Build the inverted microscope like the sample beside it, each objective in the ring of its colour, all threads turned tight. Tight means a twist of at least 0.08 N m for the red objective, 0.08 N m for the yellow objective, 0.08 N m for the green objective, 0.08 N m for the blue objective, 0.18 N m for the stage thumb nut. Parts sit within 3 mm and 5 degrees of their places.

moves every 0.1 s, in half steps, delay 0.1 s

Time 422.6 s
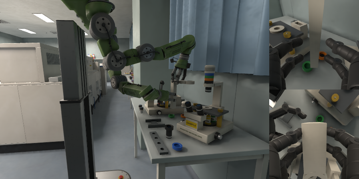C510 R570528486481597517568501573037t518474646i518527646m482527646r482474646e511484449 L559555483567525570572500430042t519529646i518471646m482471646r482529647e469530500

L476490478
hold
hold
hold
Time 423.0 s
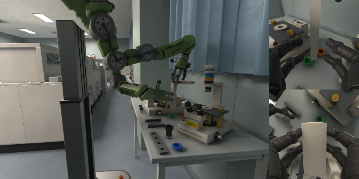C510 R570528486481597517568501573037t518474646i518527646m482527646r482474646e511484449 L553552477567525570572500430042t519529646i518471646m482471646r482529647e468529497

L496498501
hold
L494498506
L486500521500498500500
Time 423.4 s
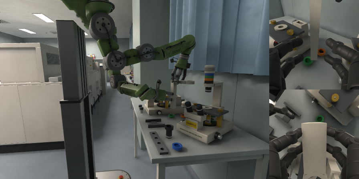C510 R570528486481597517568501573037t518474646i518527646m482527646r482474646e511484449 L553552477567525570572500431042t519529646i518471646m482471646r482529647e468529497

L475500546503498501500
L459494574505496503500
L448486599504496505500
L444478611501494508500
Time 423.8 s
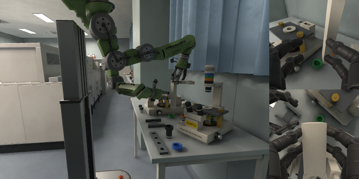C510 R570529486481597517568501573037t518474646i518527646m482527646r482474646e511484449 L547552488566525571573503432042t519529646i518471646m482471646r482529647e464532505

L445474615496492512500
L450472616489492512500
L455472618483490512500
L460474623473484507500
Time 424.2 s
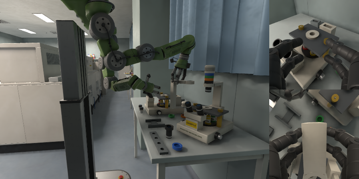C510 R570528487481597517568501573037t518474646i518527646m482527646r482474646e511484449 L537548509561533572575505434042t519529646i518471646m482471646r482529647e451535524

L467480624462478500500
L476488626456472494500e438484529
L488498628451468491500
L498510627446462488500
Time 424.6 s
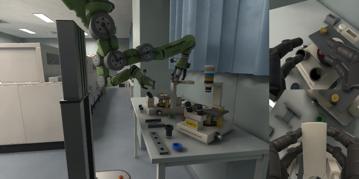C510 R570528487481597517568501573037t518474646i518527646m482527646r482474646e511484449 L530544539549555567585488448042t519529646i518471646m482471646r482529647e438532536

L503522625443454487500
L507532624443448487500
L502540621446444488500
L485548614446438490500
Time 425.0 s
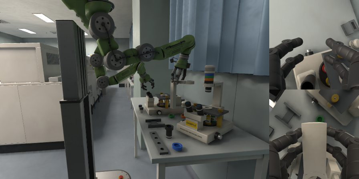C510 R570528487481597517568501573037t518474646i518527646m482527646r482474646e511484449 L530550561536575556593468482042t519529646i518471646m482471646r482529647e436533528

L461554605447434492500
L433552591449434493500
L410548578454434496500
L396546562458434501500
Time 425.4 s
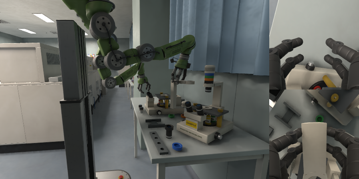C510 R571529487481597517568501573037t518474646i518527646m482527646r482474646e511484449 L520562585518593533584468543042t519529646i518471646m482471646r482529647e447534527

L390546549462438506500
L389546541466442507500
L394544543471448507500
L406540554475458508500
